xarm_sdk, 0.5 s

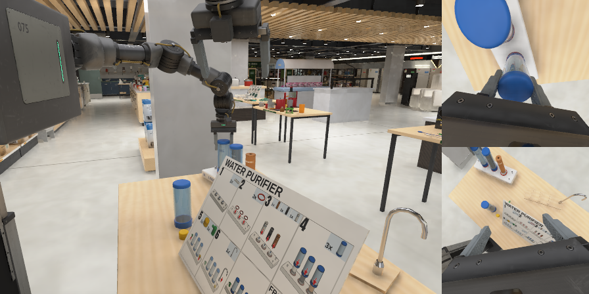R 532 -119 487, 21 46 -86, 91 -42 0, 110. L 596 506 162, 0 0 -100, -99 14 0, 55. Base. Camera 437 -665 480, 12 96 -26, 99 -13 0
right.set_servo_cartesian([531.9, -119.3, 487.2, 179.8, -30.4, 65.2])
right.set_gripper_position(850)
left.set_servo_cartesian([595.8, 505.6, 162.5, 180.0, 0.0, -97.9])
left.set_gripper_position(426)
base.move(0.0, 0.0, 0.0)

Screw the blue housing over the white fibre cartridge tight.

right.set_servo_cartesian([531.8, -118.7, 487.8, 179.8, -30.4, 65.3])
left.set_servo_cartesian([594.6, 505.9, 162.2, 179.6, 0.3, -98.7])
left.set_gripper_position(511)
